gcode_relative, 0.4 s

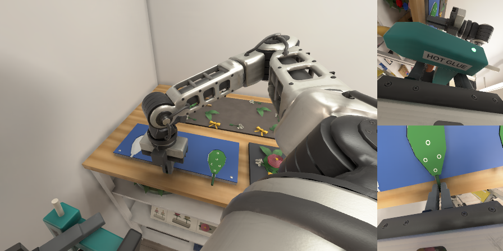R 332 -211 889, 0 0 -100, -88 -48 0, 6. L 265 -16 979, 0 -98 -17, 0 -17 98, 53. Base. Head -46 40. Camera 100 -61 1282, 54 -55 -64, -71 -70 0

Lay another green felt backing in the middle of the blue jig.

T1 G91 G1 X1.8 Y-0.3 Z-1.4 A0.7 B0.0 C-0.5 S6.1
T2 G91 G1 X0.0 Y0.0 Z0.0 A0.0 B0.0 C0.0 S50.6
